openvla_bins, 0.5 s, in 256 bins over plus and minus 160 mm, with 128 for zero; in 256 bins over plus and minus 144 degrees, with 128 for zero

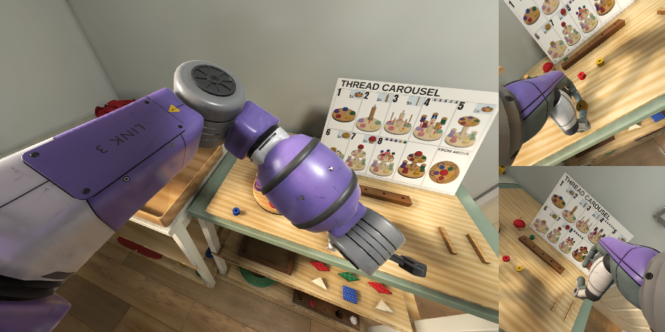R 466 13 285, 0 73 68, 17 -67 72, 12, tips 17 28 106, 18 66 108, 6 43 74, -10 40 66. L 209 179 434, 0 73 68, -34 64 -69, 9, tips 17 -29 106, 18 -63 108, 6 -43 71, -10 -40 63. Base. Head 20 43. Camera 436, 0 -73 -68

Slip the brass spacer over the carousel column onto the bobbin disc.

128 128 128 128 128 128 33 128 128 128 128 128 128 128 128 128 128 128 128 122 72 86 128 131 131 0 127 127 128 128 129 128 128 128 124 128 128 125 128 128 128 128 128
